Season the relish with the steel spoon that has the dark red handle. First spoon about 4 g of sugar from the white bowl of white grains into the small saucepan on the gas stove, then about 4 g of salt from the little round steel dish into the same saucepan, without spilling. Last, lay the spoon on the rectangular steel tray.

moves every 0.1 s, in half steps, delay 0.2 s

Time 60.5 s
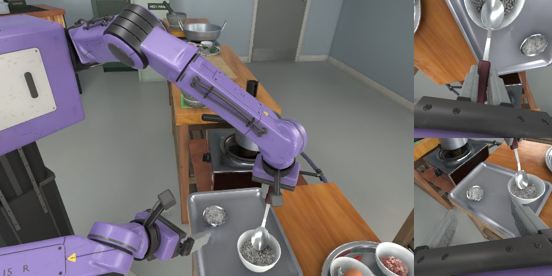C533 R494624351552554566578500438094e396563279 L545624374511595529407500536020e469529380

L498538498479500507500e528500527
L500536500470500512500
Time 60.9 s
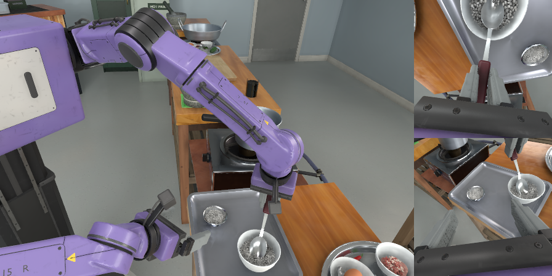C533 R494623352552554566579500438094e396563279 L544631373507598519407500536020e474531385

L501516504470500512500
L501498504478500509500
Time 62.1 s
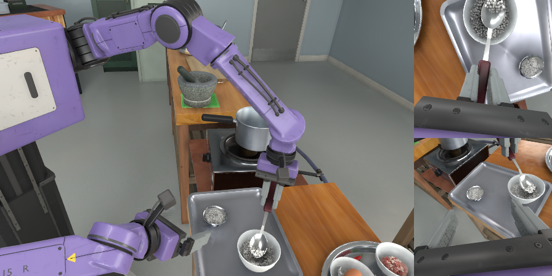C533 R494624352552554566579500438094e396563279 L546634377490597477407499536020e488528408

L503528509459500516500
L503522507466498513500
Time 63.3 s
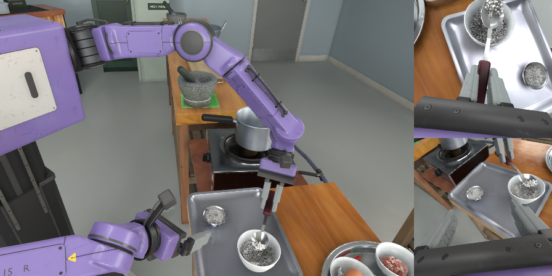C533 R494624352552554566579500438094e396563279 L547640379481584449407500536020e495540423

L499486532500496500500
L499476561500492500500
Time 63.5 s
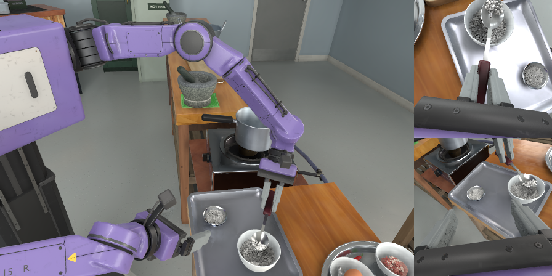C533 R494624352552554566579500438094e396563279 L547640379481584449407500536020e495540423

L500466583500488500500
L500458605500484500500
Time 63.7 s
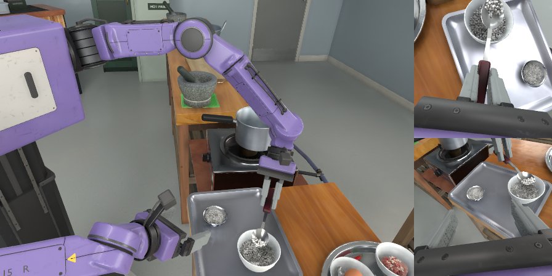C533 R494624351552554566579500438094e396563279 L547638383482584449406500534020e495537426

L498454617500482500500
L497452623500482502500
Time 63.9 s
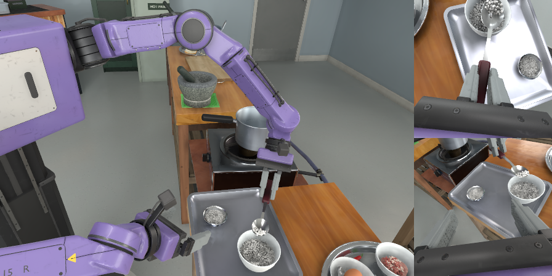C533 R494624351552554566579500438094e396563279 L547636389484584449405500531020e495535429

L497452625500480502500
L495452627502478502500
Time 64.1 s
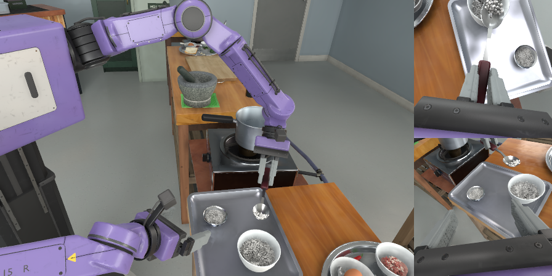C533 R494623352552554566579500438094e396563279 L547631402487584447403501524020e493527439

L493454628502476500500
L487456627502472500500
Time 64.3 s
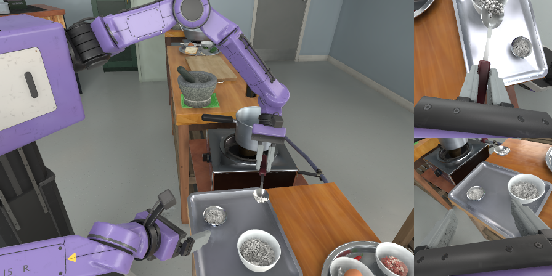C533 R494624352552554566579500438094e396563279 L546628410490584447402500520020e492525442

L483458627502470500500e461452557
L477460626504464501500
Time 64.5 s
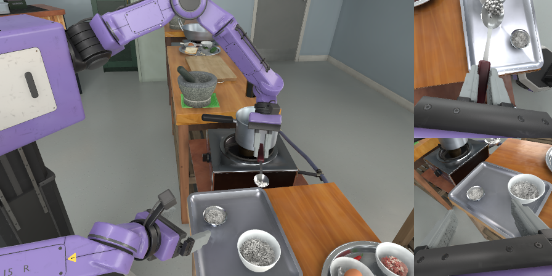C533 R494624352552554566579500438094e396563279 L545623423495584446401500510020e487519451

L471464625504458501500
L464468620504452501500
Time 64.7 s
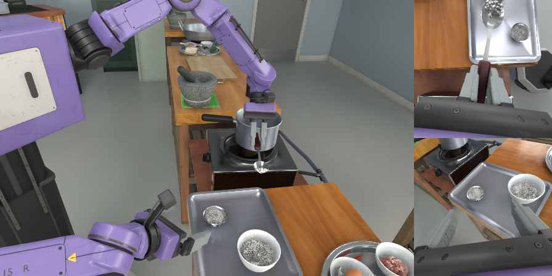C533 R494623352552554566579500438094e396563279 L544621431499584446400500503020e486517454

L456474615506446501500
L452480602506442501500e455446503
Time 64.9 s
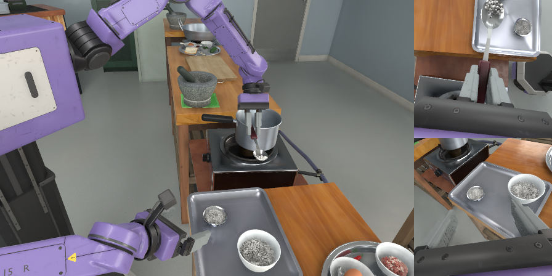C533 R494624352552554566579500438094e396563279 L541617444507585448401500487020e479510460

L450486587508438501500e467448479
L450490573508436501500e478454458
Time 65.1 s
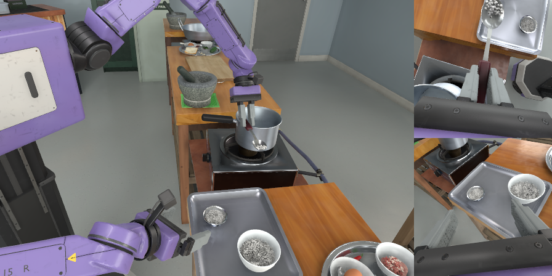C533 R494623352552554566579500438094e396563279 L537615453515586451404500471020e475506462

L452494561508436501500e483460453
L455496554508436501500e490468448
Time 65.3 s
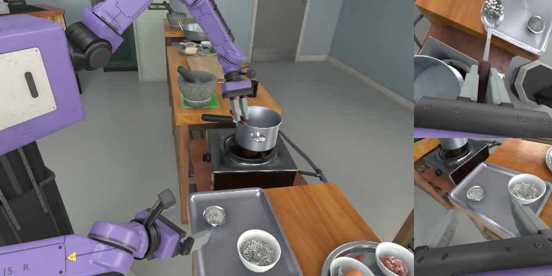C533 R494623352552554566579500438094e396563279 L533614460524587456411501454020e473502459

L460496551508438501500e489472452
L465496545508438501500e494478448
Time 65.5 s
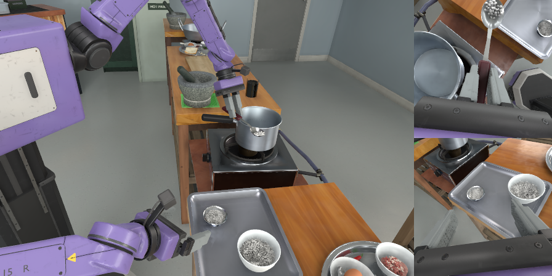C533 R494624351552554566579500438094e396563279 L529614464531588463422502438020e471498454

L470496540506438501500e493480454
L476498535506436501500
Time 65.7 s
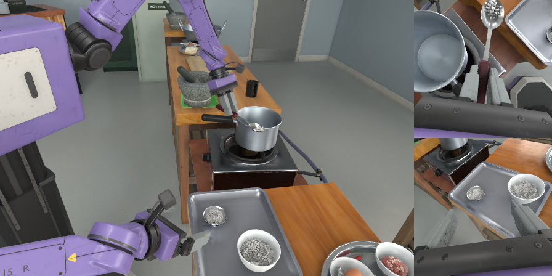C533 R494624352552554566579500438094e396563279 L525614469537589472434503425020e471496450

L483498530508436501500
L490498527508436501500
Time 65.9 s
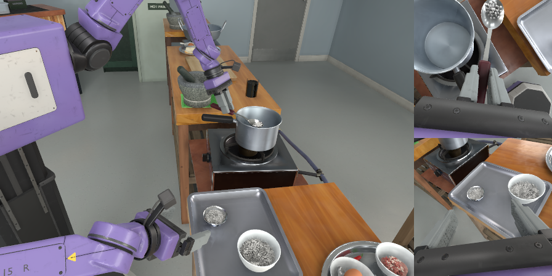C533 R494623352552554566579500438094e396563279 L524614471540589478446504416020e471496448

L496498524508438501500
L503500523506438501500e500494472
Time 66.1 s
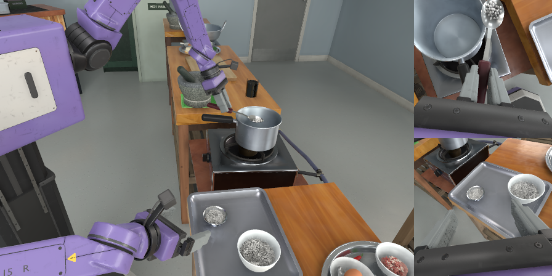C533 R494623352552554566579500438094e396563279 L522614474544590491467506406020e469493445

L509500522508438501500
L517500521512438502500
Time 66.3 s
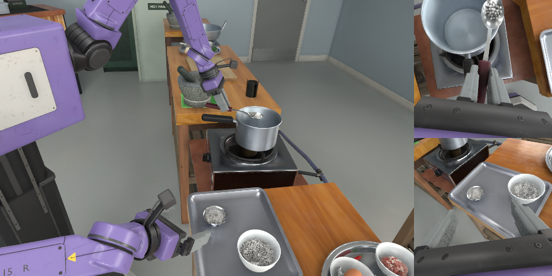C533 R494623352552554566579500438094e396563279 L522613476544590500484508402020e469493443

L521500519517442507500e495498507
L520496513523458512500e466492592
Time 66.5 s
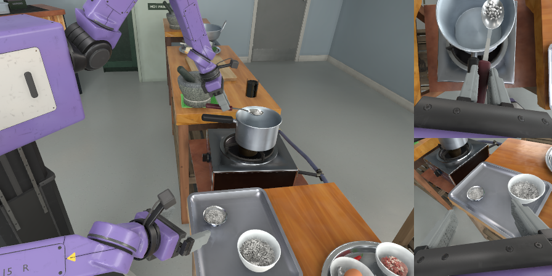C533 R494623352552554566578500438094e396563279 L523614478543590508498509400020e469493441

L517490505526476516500e461494611
L510486500525490520500
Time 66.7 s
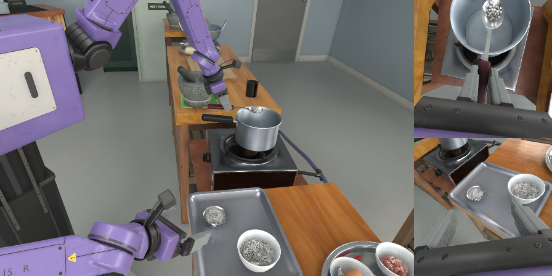C533 R494624351552554566578500438094e396563279 L524614479539590519515515402020e470493439

L507486497529494525500
L509486491536496530500
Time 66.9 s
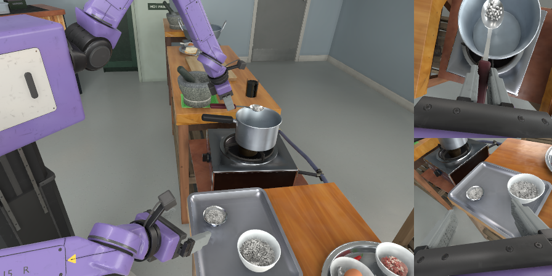C533 R494623352552554566579500438094e396563279 L526613480532590530520525405020e465492453

L515484484543498537500
L517484480546500541500
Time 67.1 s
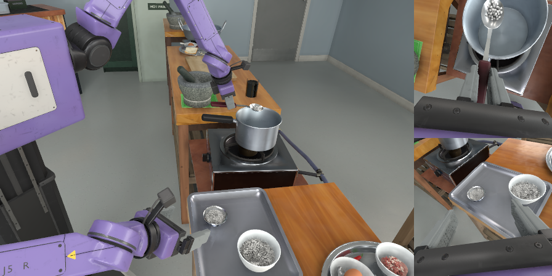C533 R494623352552554566579500438094e396563279 L527612480524589539519535408020e467493451

L517486480548500544500
L515488480548500544500
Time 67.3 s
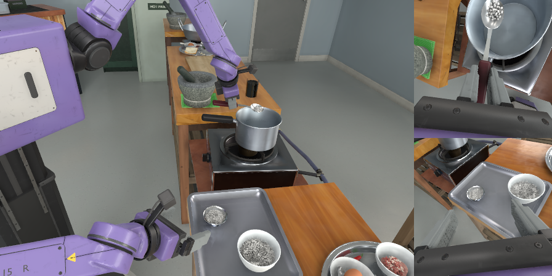C533 R494624351552554566578500438094e396563279 L528610478516586548516545412020e469494449

L517490478548500542500
L518490476548500542500
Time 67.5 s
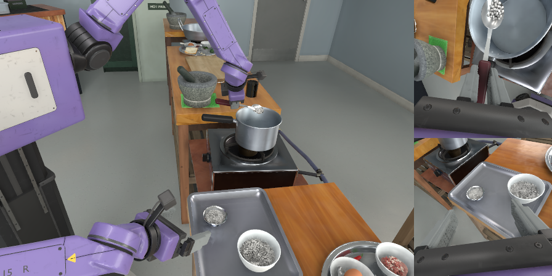C533 R494623352552554566578500438094e396563279 L530609476503578562507562422020e477500439

L520492475548500542500
L520492477548500542500e545596404
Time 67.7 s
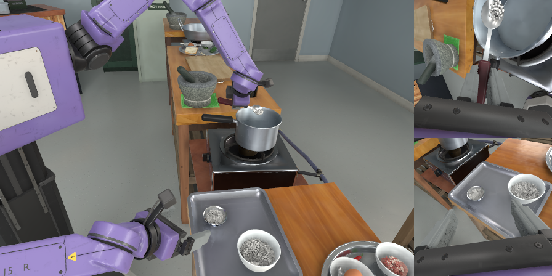C533 R494623352552554566578500438094e396563279 L531608475496571570501570429020e479502435

L520492477548500542500
L520494477548500542500
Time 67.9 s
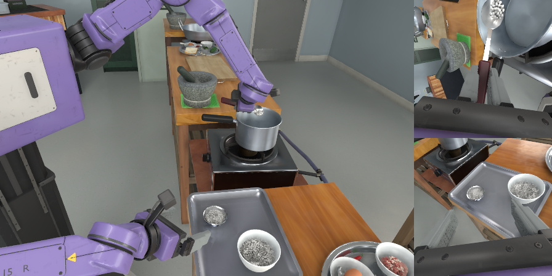C533 R494624351552554566578500438094e396563279 L533608472486557581489581442020e486513424

L520496475548500542500
L520500477548500542500
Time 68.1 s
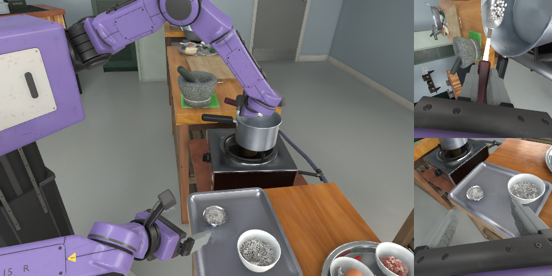C533 R494624352552554566578500438094e396563279 L534607471481546587481585451020e487518419

L520504477548500542500
L519506479548500542500
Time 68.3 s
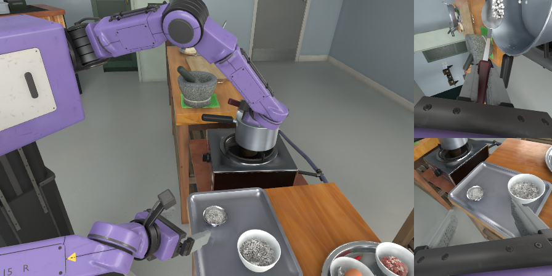C533 R494623352552554566578500438094e396563279 L536607469476531592470588463020e490528413

L519510479544502541500
L517510480541502537500
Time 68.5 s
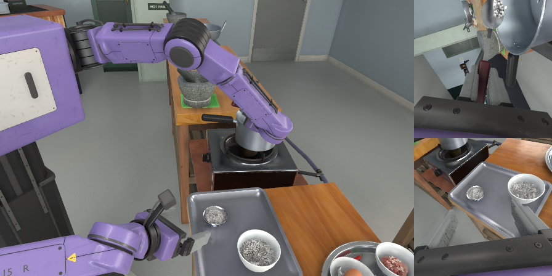C533 R494624351552554566578500438094e396563279 L538607467473515595459588475020e491539409

L513512484536502532500
L508510487527500522500
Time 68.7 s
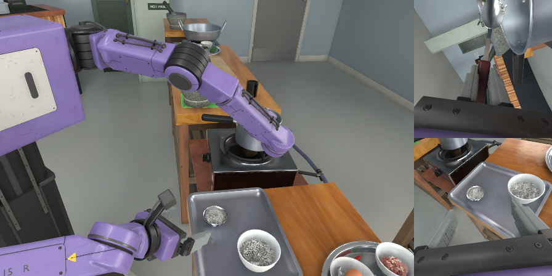C533 R494624352552554566578500438094e396563279 L540608465472499596449585486020e491552407

L505508493518500515500
L503502496509500507500
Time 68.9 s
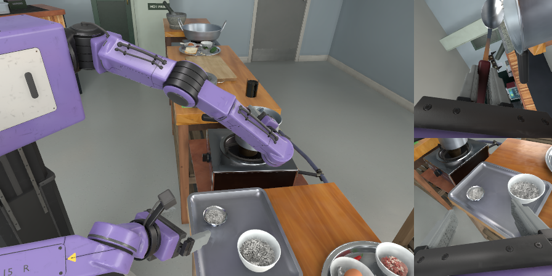C533 R494624352552554566578500438094e396563279 L541609464473487595441581495020e490562407

L500500500
hold
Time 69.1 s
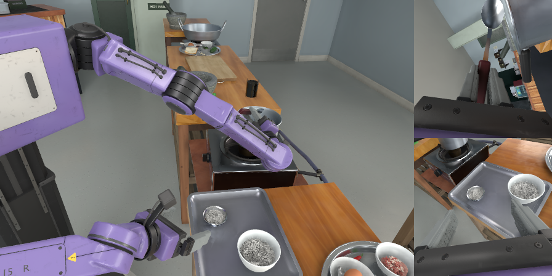C533 R494623352552554566578500438094e396563279 L541610463474481595438579499020e489569408

hold
hold
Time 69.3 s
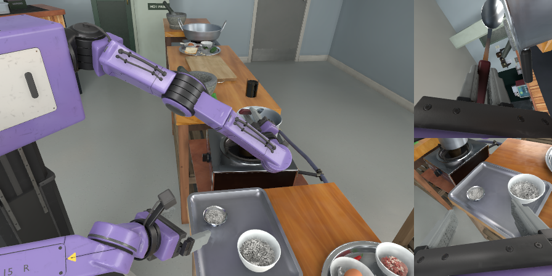C533 R494623352552554566579500438094e396563279 L541610463474480594437578500020e488571409

L495486491493502503500
L487470482483504507500
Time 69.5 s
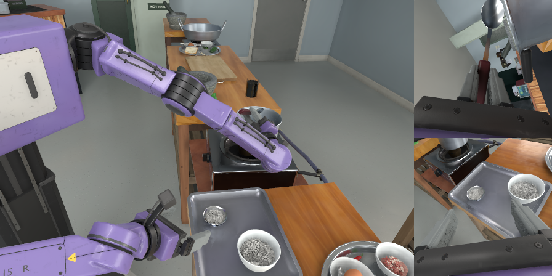C533 R494623352552554566579500438094e396563279 L541610463474480594437578500020e488570409

L475448464468506513500e496358433
L461436450457510520500
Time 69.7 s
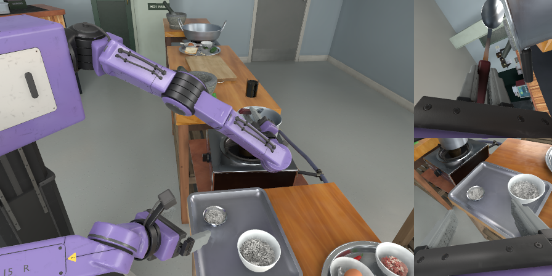C533 R494624352552554566579500438094e396563279 L541609463475481595437577499020e488570408

L453434436448512520500
L450442432446512522500
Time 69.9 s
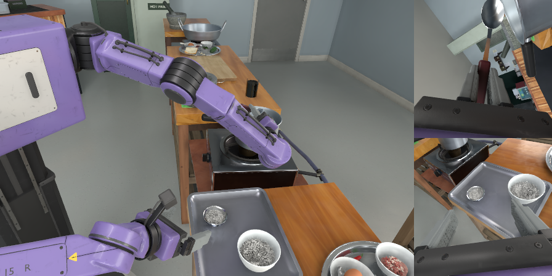C533 R495624352552554566579500438094e396563279 L539605460477489597433574493020e489559403

L450456428448510520500
L452470428454510521500
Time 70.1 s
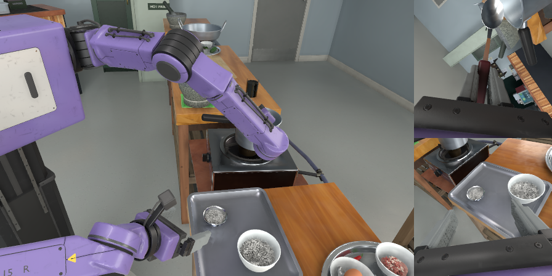C533 R494624351552554566579500438094e396563279 L535599454482503598428568485020e486543397

L455484426457508520500
L455494424461508518500e462424508
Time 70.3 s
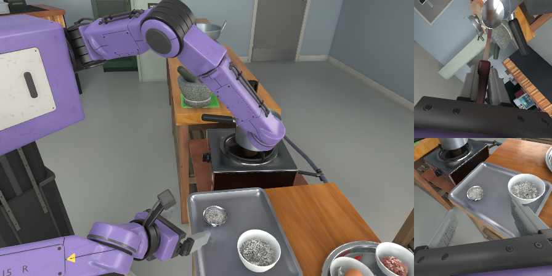C533 R494623352552554566579500438094e396563279 L531595448485517597424561478020e483528396

L455504422463506517500e468438511
L455510422465506517500e472450510
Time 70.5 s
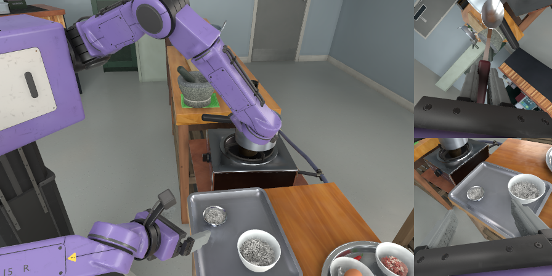C533 R494624352552554566579500438094e396563279 L527594442486528595420553473020e479519397

L455514422465506515500e478456515
L457518423465508515500e481462517
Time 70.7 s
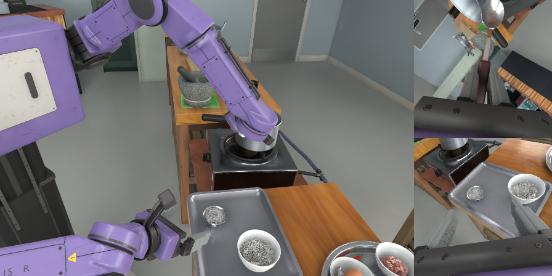C533 R494623352552554566579500438094e396563279 L523595434487539591416545469020e475512398

L457522425465508515500e487468520
L459526425465508515500e494474523
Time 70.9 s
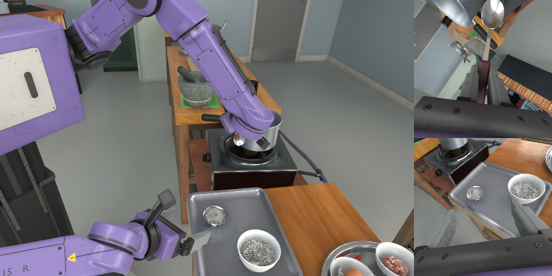C533 R494623352552554566579500438094e396563279 L520596429487545588414540467020e474510399

L460534429463506517500e502482525
L464544432463506517500
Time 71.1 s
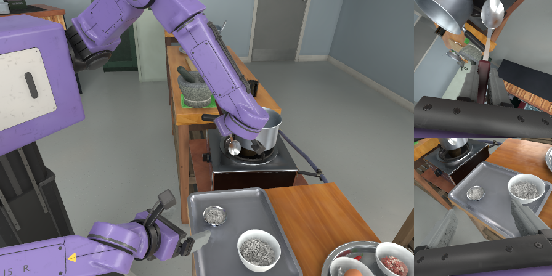C533 R494624352552554566579500438094e396563279 L516598422488553584412533466020e472507400

L467554438463506517500
L470562443465508515500
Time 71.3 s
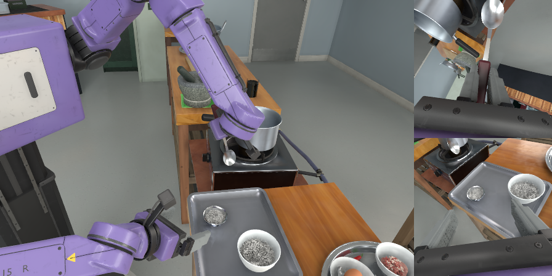C533 R494623351552554566579500438094e396563279 L513600416487561578410525465020e472505402

L472570447465508515500
L475576450465508515500
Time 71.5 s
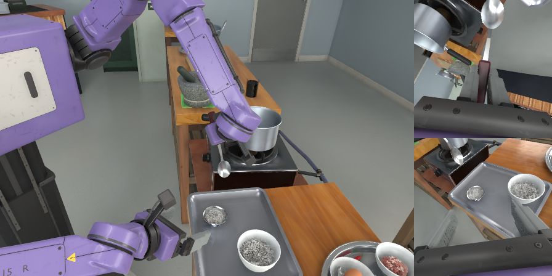C533 R494623351552554566579500438094e396563279 L510606410485570570408515465020e474505405

L480570459470506512500
L484558469476504509500
